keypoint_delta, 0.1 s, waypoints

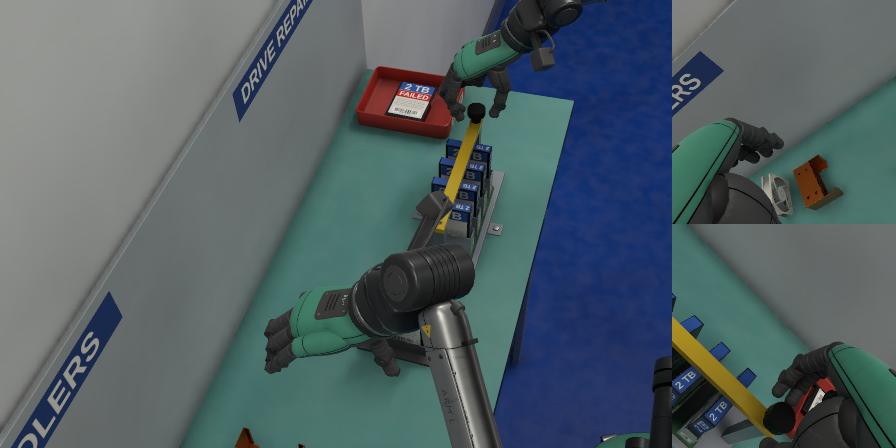R 134 897 976, 2 100 0, -99 2 14, 36, tips 15 21 125, 24 72 125, 6 72 125, -10 40 66, -22 39 60. L -71 772 474, 0 100 0, 95 0 -32, 96, tips 15 12 123, 21 -106 124, 4 -106 125, -13 -107 122, -28 -104 102. Camera 1044, -7 76 65, 100 9 0

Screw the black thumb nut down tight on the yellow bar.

R500500500503499525498500476t500500500i500499500r500499499l500500500 L500501500
